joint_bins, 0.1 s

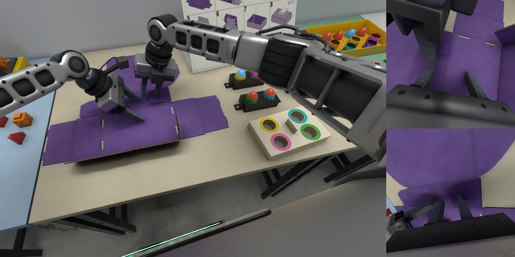R joints 67 11 -76 55 81 -70 42, 554 -14 29, 3 34 -94, -6 -94 -34, 31. L joints 68 24 -87 69 99 -58 -58, 510 34 18, -3 -51 -86, -100 6 0, 70. Torso joints 418. Base. Head -17 57. Camera 104 -20 478, 52 -16 -84, -30 -96 0

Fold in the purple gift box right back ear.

132 132 125 139 126 123 137 82 128 128 128 128 128 128 128 162 128 128 128 128 128 128
